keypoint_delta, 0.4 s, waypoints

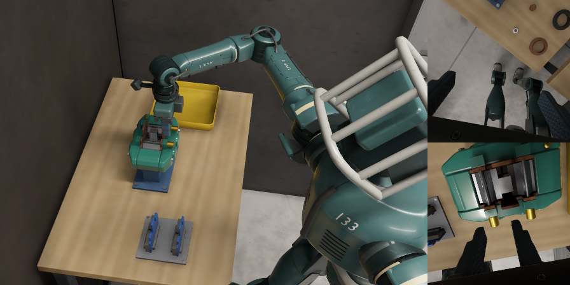R -93 1026 948, 1 100 1, 13 -1 99, 34. L 53 917 290, 0 100 0, -28 0 96, 110. Base. Camera 1243, 3 75 66, 100 -4 0

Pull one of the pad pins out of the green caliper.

R508561488 L500500500
